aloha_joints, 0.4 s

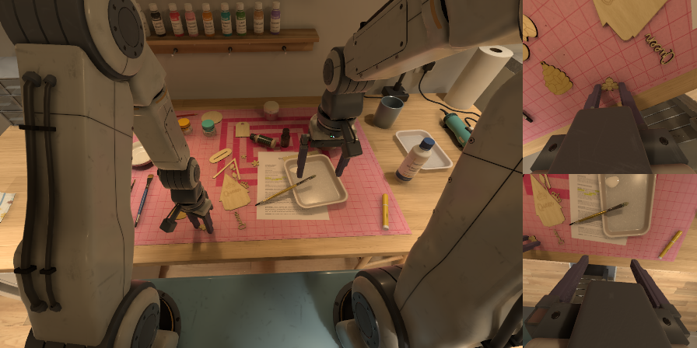R joints -6 5 128 0 48 6, 580 -153 209, 0 0 -100, 0 -100 0, 80. L joints -8 35 141 3 4 -18, 550 148 15, 0 0 -100, -40 -92 0, 33. Torso joints 648. Camera 236 -3 634, 63 -3 -78, -4 -100 0
[-0.133, 0.611, 2.465, 0.047, 0.065, -0.322, 0.41, -0.105, 0.082, 2.227, 0.000, 0.832, 0.105, 1.00, 0.648]

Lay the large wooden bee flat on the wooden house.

[-0.140, 0.567, 2.466, 0.031, 0.108, -0.299, 0.38, -0.105, 0.082, 2.228, 0.000, 0.832, 0.105, 1.00, 0.648]
